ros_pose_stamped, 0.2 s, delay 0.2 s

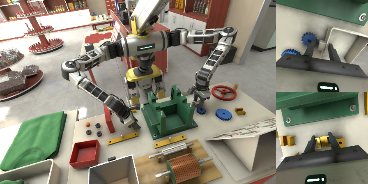R 427 -163 21, -5 42 -91, 99 11 0, 42. L 394 237 34, 0 -1 -100, -100 -2 0, 43. Base. Camera 923 -193 661, -77 10 -63, 21 97 -11
right_pose: {position: {x: 0.4272, y: -0.1628, z: 0.0212}, orientation: {x: -0.651, y: -0.727, z: -0.145, w: 0.162}}
right_gripper: {position: 0.0417}
left_pose: {position: {x: 0.3939, y: 0.2373, z: 0.0342}, orientation: {x: 0.715, y: -0.699, z: 0.002, w: 0.002}}
left_gripper: {position: 0.0432}
base: {forward: 0.0000, left: 0.0000, turn_left: 0.000}

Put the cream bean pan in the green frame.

right_pose: {position: {x: 0.4273, y: -0.1626, z: 0.0242}, orientation: {x: -0.651, y: -0.727, z: -0.145, w: 0.162}}
right_gripper: {position: 0.0547}
left_pose: {position: {x: 0.3938, y: 0.2373, z: 0.0372}, orientation: {x: 0.715, y: -0.699, z: 0.002, w: 0.002}}
left_gripper: {position: 0.0000}
